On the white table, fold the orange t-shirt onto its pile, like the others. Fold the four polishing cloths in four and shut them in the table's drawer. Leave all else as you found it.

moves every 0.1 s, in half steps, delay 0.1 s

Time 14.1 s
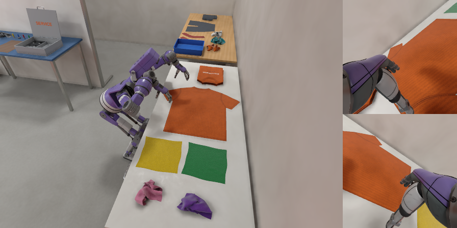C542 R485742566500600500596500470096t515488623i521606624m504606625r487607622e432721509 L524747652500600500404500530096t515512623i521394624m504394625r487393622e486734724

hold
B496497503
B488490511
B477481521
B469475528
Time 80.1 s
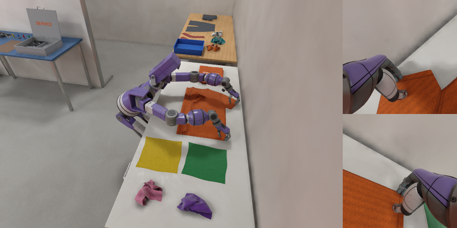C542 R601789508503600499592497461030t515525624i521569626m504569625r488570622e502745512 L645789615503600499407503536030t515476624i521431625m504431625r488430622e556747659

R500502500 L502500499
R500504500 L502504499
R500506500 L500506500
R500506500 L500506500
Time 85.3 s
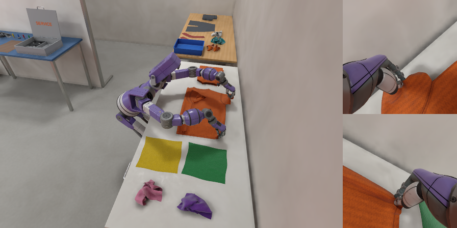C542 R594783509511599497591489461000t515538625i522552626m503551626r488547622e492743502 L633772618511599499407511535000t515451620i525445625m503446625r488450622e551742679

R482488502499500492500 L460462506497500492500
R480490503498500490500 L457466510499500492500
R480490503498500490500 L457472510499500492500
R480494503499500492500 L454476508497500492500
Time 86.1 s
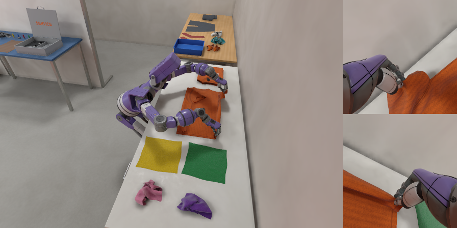C542 R586779510525597495589475461000t515538625i522552626m503551626r488547622e480744494 L615759621525597496410525534000t515451620i525445625m503446625r488450622e543741695

R476496505498500490500 L448490510499500492500
R478496504499498492500 L454492508499500492500e477494530
R484498502498498494500 L462494506498502494500
R487500500499500496500 L472496504499502496500
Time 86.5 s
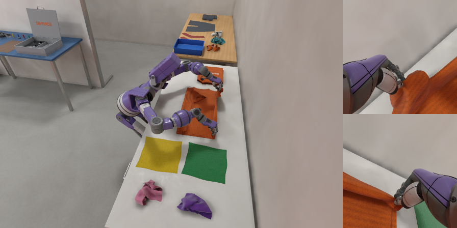C542 R581778511532595494587469462000t515538625i522552626m503551626r488547622e475744492 L605757623532595495412532534000t515451620i525445625m503446625r488450622e538740702

R492504501 L482502504499500498500
R496500500499500498500 L492500503
hold
R500500500
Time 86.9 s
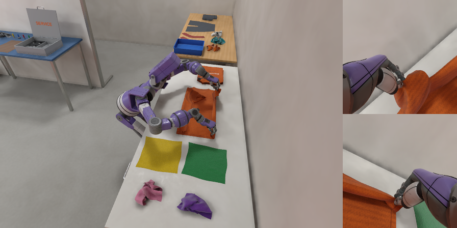C542 R580778511533594493586467462000t515538625i522552626m503551626r488547622e474745491 L601757624533594494412533534000t515451620i525445625m503446625r488450622e537740703

hold
hold
hold
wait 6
Re504520500
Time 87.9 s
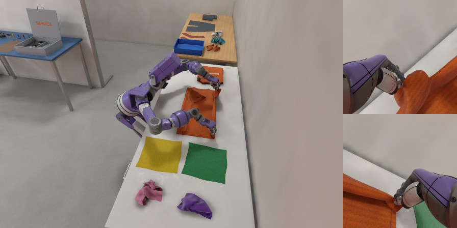C542 R580778511533594493587467462000t515538625i522552626m503551626r488547622e474745491 L601757624533594494412533534000t515451620i525445625m503446625r488450622e537740703

Re503534501
Re503540503
Re504538505
R498504501 L494504502
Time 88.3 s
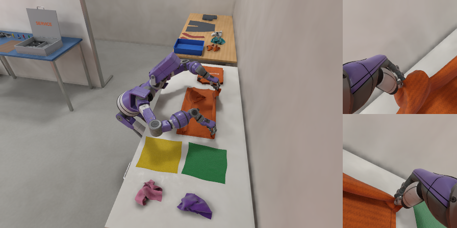C542 R580778511533594493587467462000t515538625i522552626m503551626r488547622e474753492 L601757624533594494412533534000t515451620i525445625m503446625r488450622e537741703

R496502500499500496500 L486502503
R491502499498500494500 L475502507501502502500
R487504500497498492500 L465504509501504504500
R486506503498498490500 L459508511502504506500
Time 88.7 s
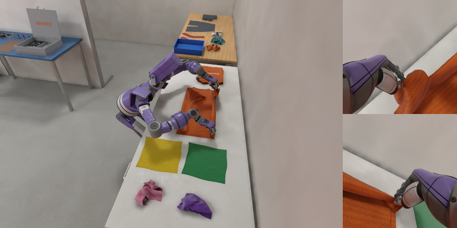C542 R578778511537593492586463463000t515538625i522552626m503551626r488547622e472755491 L596757625532595494412532536000t515451620i525445625m503446625r488450622e535741705

R484506502498498490500 L454512513503502508500
R484508502498498490500 L452516514503502508500
R485506501496496489500 L454518513503504508500
R485508501496496489500 L456520514503504508500
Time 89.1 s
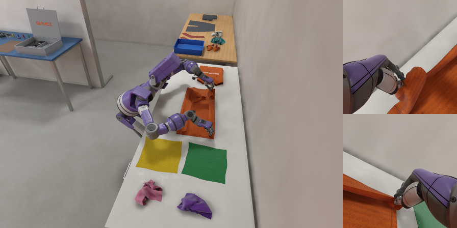C542 R575780512544589492583456466000t515538625i522552626m503551626r488547622e467757489 L586761628527596495412527538000t515451620i525445625m503446625r488450622e531742710

R485508501497496491500 L456526514503504508500
R488510502497496491500 L458532513503504508500
R488510502494496489500 L460536513503502509500
R490510502495494491500 L466538511502502510500
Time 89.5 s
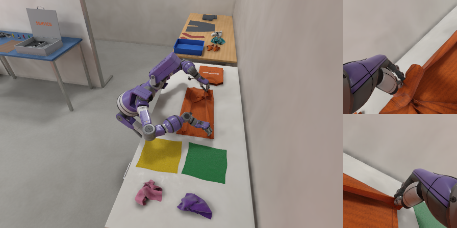C542 R573781512551585490580449470000t516538625i522552626m503551626r488547622e462759488 L577767631522598496411521541000t515451620i525445625m503446625r488450622e526743714

R490510502497494491500 L470540507501504508500
R495508510497494491500e485546506 L476542505502504506500
R495508508495494491500e487594522 L482540504502502506500
R496510500495498493500e488610532 L489532504
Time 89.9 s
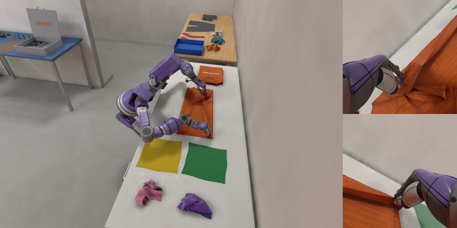C542 R571783514557582490578443476000t516538625i522552626m503551626r488547622e458770490 L572776632517599497411516543000t515451620i525445625m503446625r488450622e522745717

R493508494498500494500e493600539 L492524501501502504500
R495506493e497568531 L496514501
R498504501501500502500 L499500498500500500500
R499498496500500500500
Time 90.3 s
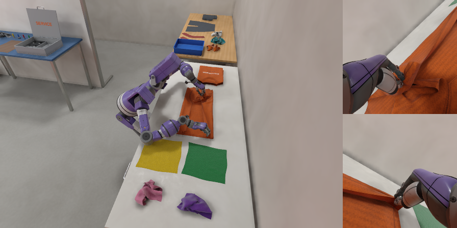C542 R571783513559580489577441476000t516538625i522552626m503551626r488547622e457779493 L570779632515599497411515543000t515451620i525445625m503446625r488450622e522746717

L499494498
hold
R501500502
hold
hold
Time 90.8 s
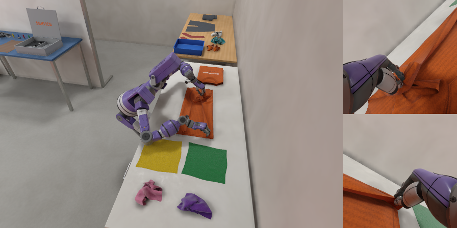C542 R571783513559580488577440476000t516538625i522552626m503551626r488547622e457779493 L570778632516599497411515543000t515451620i525445625m503446625r488450622e522745717

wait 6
R500500500501500502500
R499500498501502504500
R497500499502504506500
R497500499503504508500
